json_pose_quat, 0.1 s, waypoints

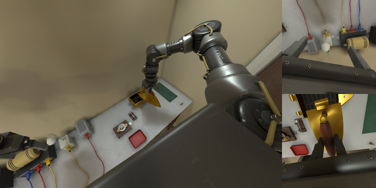R 494 -334 210, -1 2 -100, 21 -98 -2, 28. L 411 330 300, 0 0 -100, 26 97 0, 110. Base. Camera 117 -40 762, 54 -32 -78, -51 -86 0
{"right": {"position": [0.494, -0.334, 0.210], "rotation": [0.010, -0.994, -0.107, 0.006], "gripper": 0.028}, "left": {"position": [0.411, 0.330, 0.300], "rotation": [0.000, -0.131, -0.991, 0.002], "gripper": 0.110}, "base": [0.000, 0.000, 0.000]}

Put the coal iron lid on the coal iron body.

{"right": {"position": [0.523, -0.317, 0.225], "rotation": [0.046, -0.927, -0.371, -0.010], "gripper": 0.000}, "left": {"rotation": [-0.001, -0.127, -0.992, 0.002]}}
